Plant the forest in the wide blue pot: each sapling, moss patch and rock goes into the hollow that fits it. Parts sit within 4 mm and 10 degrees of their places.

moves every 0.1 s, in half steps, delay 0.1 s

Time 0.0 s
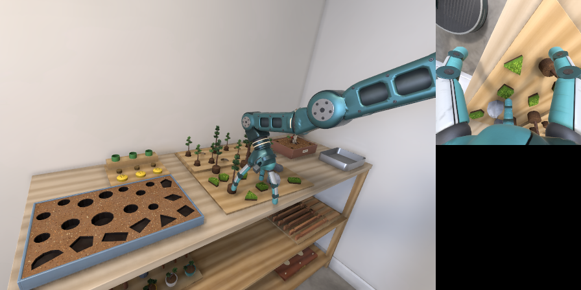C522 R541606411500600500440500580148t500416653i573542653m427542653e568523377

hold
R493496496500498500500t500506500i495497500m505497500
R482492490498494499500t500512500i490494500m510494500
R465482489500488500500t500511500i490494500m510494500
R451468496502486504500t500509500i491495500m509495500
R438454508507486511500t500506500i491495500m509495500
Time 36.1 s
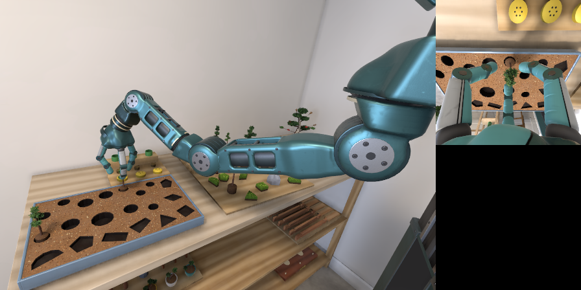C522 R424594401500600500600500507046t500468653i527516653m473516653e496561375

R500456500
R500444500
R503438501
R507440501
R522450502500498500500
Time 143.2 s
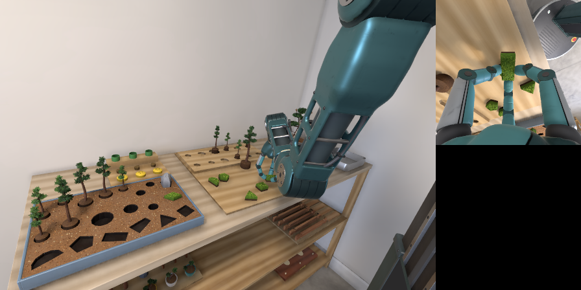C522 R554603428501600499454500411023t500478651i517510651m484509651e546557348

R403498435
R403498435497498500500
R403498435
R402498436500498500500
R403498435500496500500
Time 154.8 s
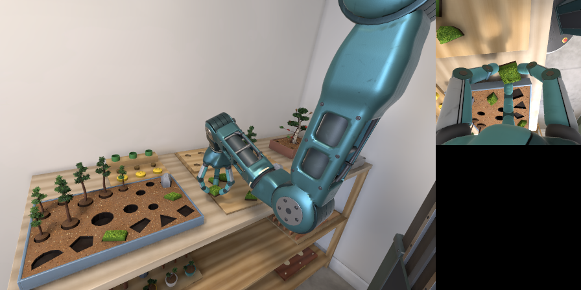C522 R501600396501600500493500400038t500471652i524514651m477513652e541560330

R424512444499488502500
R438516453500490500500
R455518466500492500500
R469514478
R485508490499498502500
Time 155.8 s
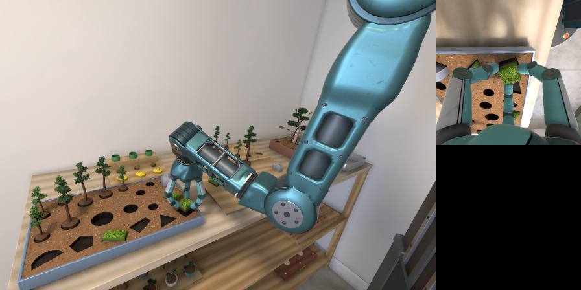C522 R481604381500600500504500400038t500471652i524514651m477513651e537560330

R501520498500496500500i493494497m508494497
R501524498i493494497m508494497
R500520500i493494497m508494497
R500512500i493494497m508494496
Ri493494497m508494496
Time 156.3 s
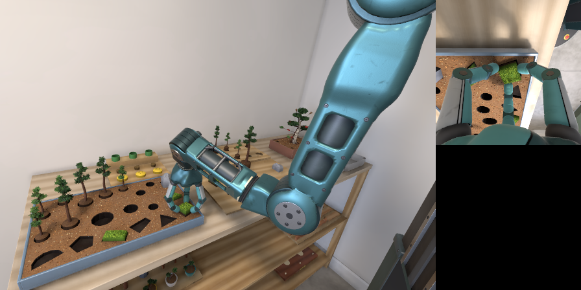C522 R481608381501600500506500400038t500471652i524514651m477513652e538560329

Ri493494497m508494496
Ri493494497m507494497
Rt500505499i495495498m506495498
R500500500t500502499i498498499m502498499
R500502500t500499500i501500500m499500500
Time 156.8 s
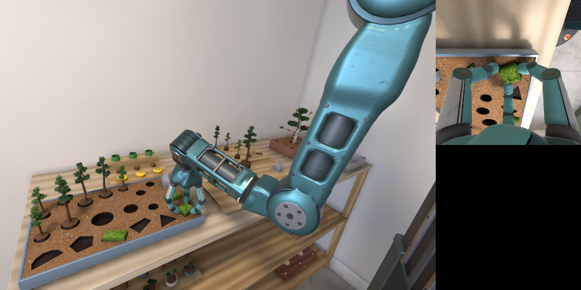C522 R481609381500600500506500400039t500471652i524514652m477513652e538560329

Rt500499500i501501500
Rt500498500i502501500m498501500
Rt500498500i502501500m498501500
Rt500496500i504502500m496502500
Rt500496500m496502500
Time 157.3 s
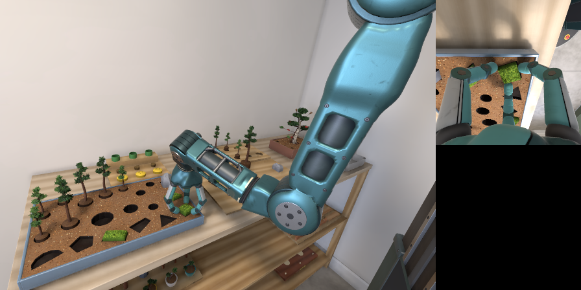C522 R481609381500600500506500400043t500468652i526515651m475514651e538560329

R500500500i504502500m496502500
R500488500t500498500
R499472502t500501500i500500501m499500501
R500452503t500503501i498499501m502499501
R505444504
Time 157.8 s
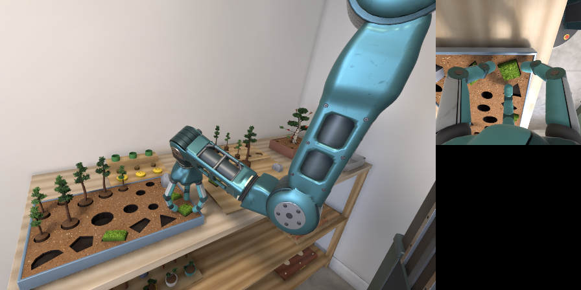C522 R481606381500600500506500400051t500465652i529517652m471517652e538560329

R515452510500506500500t500504500i497498500m503498500
R529468518500514500500i497498499m503498499
R547486528498522499500t500506498i492496498m507496498
R564500536498526499500t500501500i499499500m501499500
R576508543500532500500t500504499i496498499m504498499
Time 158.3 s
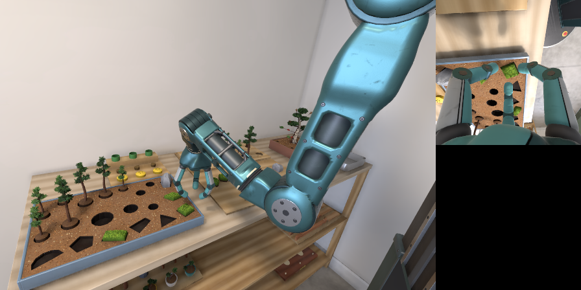C522 R488597385500600500495500400038t500472651i523513651m477513651e537560331

R583510549501536498500t500499501i503502501m497502501
R587512552501538498500
R588516550501538498500t500498501
R588516550501538498500
R589516552501538498500
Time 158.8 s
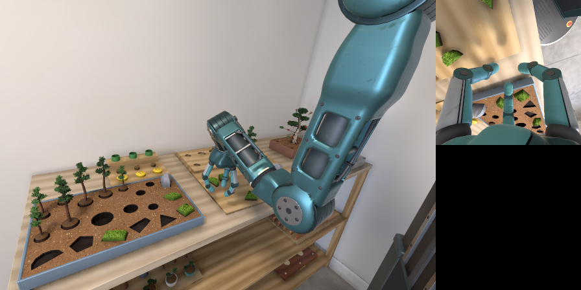C522 R510600398500600500464500407041t500471652i525515652m475514652e541560330

R588516550501538498500
R588518548501538498500
R577520544501534498500
R565522537501528498500
R548520526501520498500
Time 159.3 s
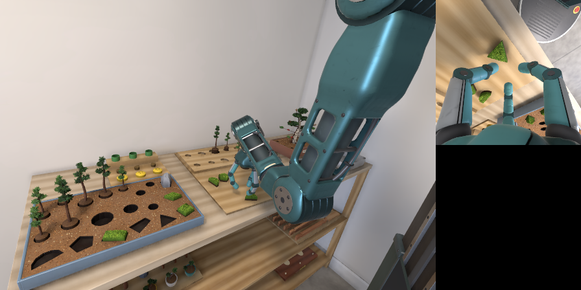C522 R532605410500600500436500423042t500471652i526515652m475515652e542560335

R532516518501514498500
R515510510500508500500
hold
hold
hold
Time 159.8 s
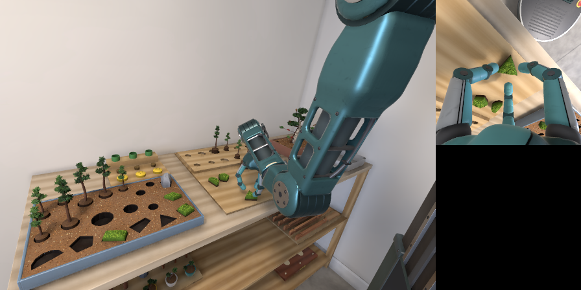C522 R538608413500600500430500429042t500471652i526515652m475515652e543559338

R500512500
R500524500t500503500i498499500m501499500
R501530498t500505500i496498500m503498500
R500526500
R500516500i497498500m503498500
R500506500t500503499i497498499m503499499
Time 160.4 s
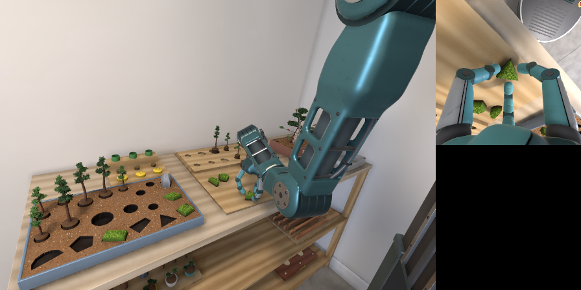C522 R538613413500600499430500429035t500475652i523513652m477513652e543560337

Rt500506498i493496498m507496498
Rt500503500i497498500m503498500
Rt500503501i498499501m502499501
Rt500499501i501500501m499501501
Rt500502498i496498498m504498498
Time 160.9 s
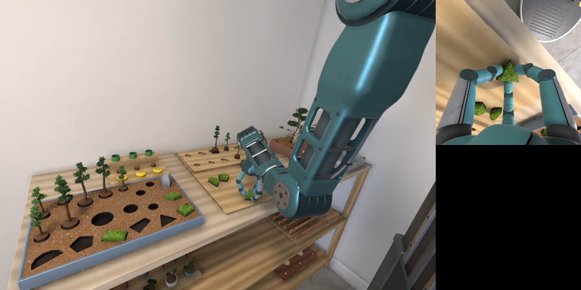C522 R538614413500600500430500429026t500479652i519511652m481511652e543560337

Rt500505497i492495496m508495496
Rt500506497i491495496m509495496
Rt500507498i491495496
hold
hold
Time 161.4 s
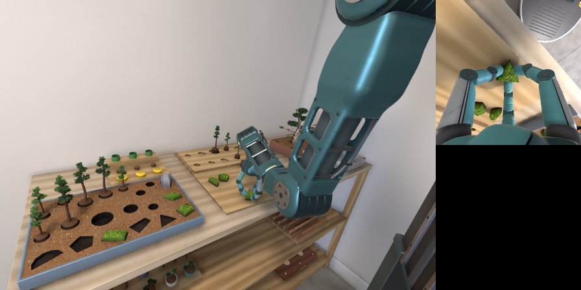C522 R538614413500600500430500429023t500480651i517510651m482510651e543560337

hold
R499486502
R497470500500498500500
R489456494500496500500
R479454485500494500500
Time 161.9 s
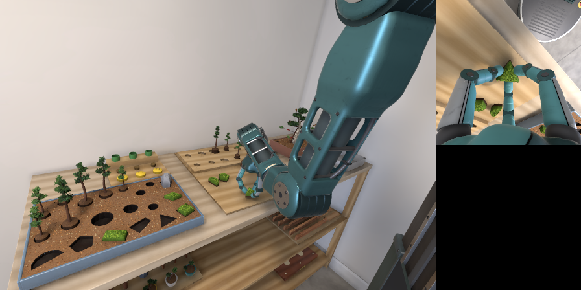C522 R537610413500600500430500428023t500481652i517510651m482510651e543560337

R459462472500488500500
R439474461500482500500
R421482449500476500500
R410484440500472500500
R405486436498470499500
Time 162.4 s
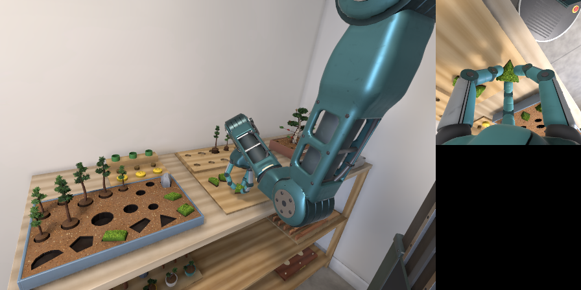C522 R523602404501600500441501419023t500481652i517510651m482510651e542560333

R403490435497470500500
R405492436499472502500
R403492435499472502500
R403492435499470502500
R403492435499470502500
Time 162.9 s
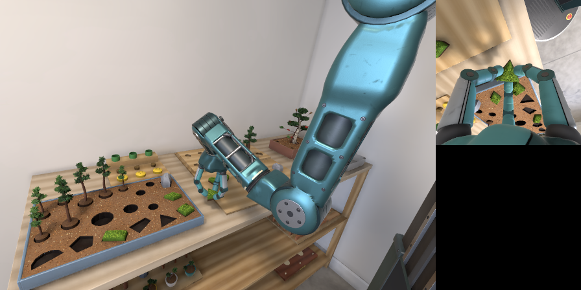C522 R498599387501600501464501407023t500481652i517510651m482510651e540560330

R403496435499470502500
R404502438499470502500
R416516445497474500500
R430524456499478502500
R450528470497482503500
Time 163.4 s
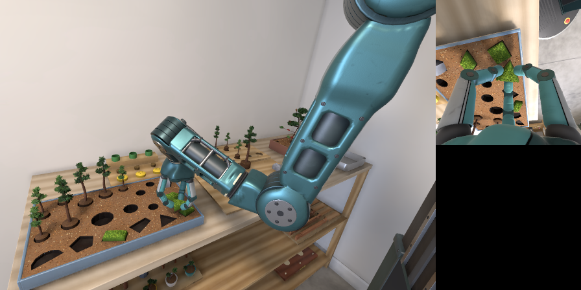C522 R475600372502600500488501401023t500481652i517510651m482510651e532559330

R468524482497488503500
R483514492499494502500
hold
hold
hold
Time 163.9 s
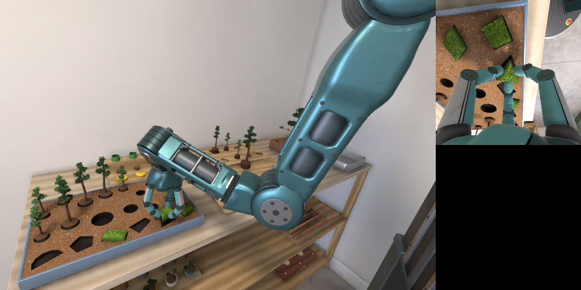C522 R469604369501600500496500400023t500481652i517510651m482510651e529559330

R502504501500502500500
R502508501500506500500
R503510503500510500500
R503512503500510500500
R502514501
R501516498500502500500
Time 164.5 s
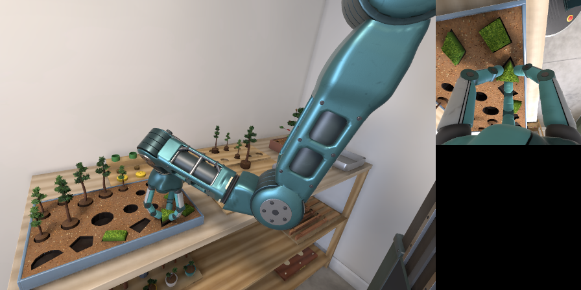C522 R469606369500600500491500400023t500481652i517510651m482510651e529559330

R501510498
hold
R500500500
hold
Rt500505498i494497498m506496498
Rt500502499i498499499m502499499
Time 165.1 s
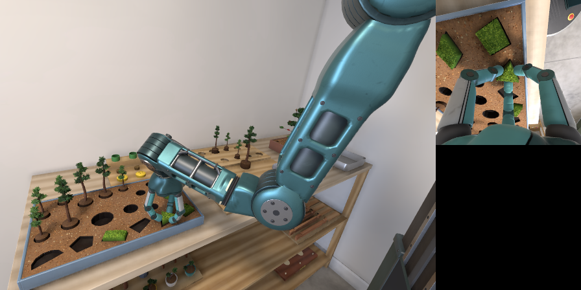C522 R470608369500600500490500401023t500481652i517510651m482510651e530559330

R500502500t500499500i501500500m499500500
Rt500498500m499501500
Rt500498500i501501500m498501500
Rt500498500i502501500m498501500
Rt500497500i503502500m497502500
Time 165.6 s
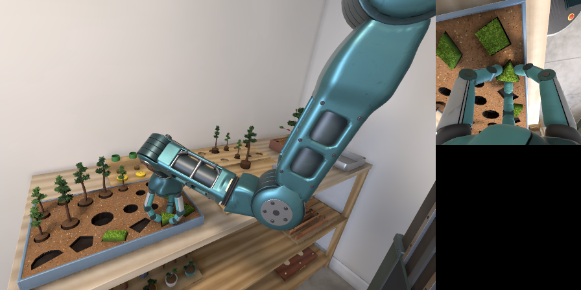C522 R470609369500600500490500401027t500478652i518511652m480511652e530559330

Rt500496500i504502500
R500498500t500496500
R500486500i503501501m498501501
R500470500t500496501i504502501m497502501
R500452503t500491501i508505501m492505501
